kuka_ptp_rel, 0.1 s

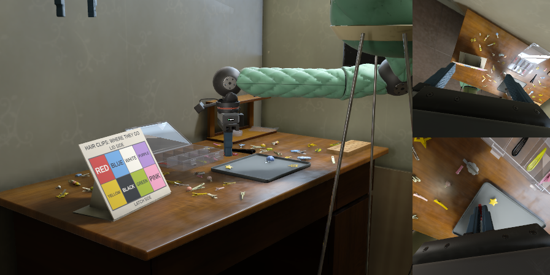R joints 5 41 -27 109 38 -92 -1, 578 -334 65, -1 0 -100, 56 -83 -1, 6. L joints 87 24 -87 87 -93 91 -117, 850 -6 470, 0 0 -100, 0 -100 0, 110. Torso joints 904. Base. Camera -112 1153 450, 45 -87 -20, -89 -46 0

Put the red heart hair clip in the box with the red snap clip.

R: PTP_REL {A1 2.17, A2 -1.87, A3 0.41, A4 -2.77, A5 -0.52, A6 -1.00, A7 2.53}
R: GRIP(6.9)
